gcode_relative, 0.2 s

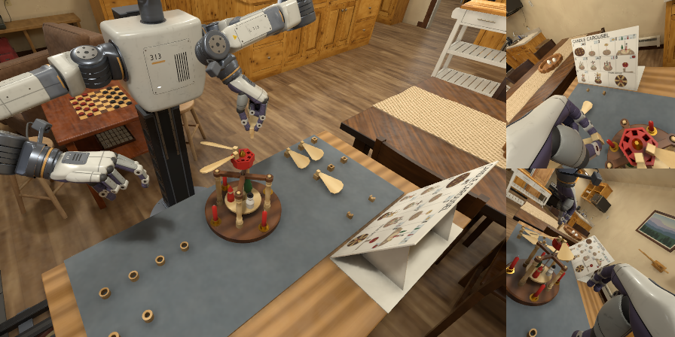R 517 -306 291, 19 36 -91, 43 81 41, 70, tips 15 4 124, 24 89 125, 7 89 126, -10 40 66, -21 39 60. L 507 51 303, 15 -12 -98, -66 -76 -1, 1, tips 15 -34 124, 16 -56 125, 7 -45 62, -10 -43 56, -22 -42 51. Base. Camera 1019 -355 746, -57 46 -68, 61 79 2

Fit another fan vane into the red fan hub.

T1 G91 G1 X0.0 Y0.0 Z0.0 A0.0 B0.0 C0.0 S70.2
T2 G91 G1 X4.8 Y-25.2 Z-6.7 A0.0 B-0.1 C7.2 S0.0
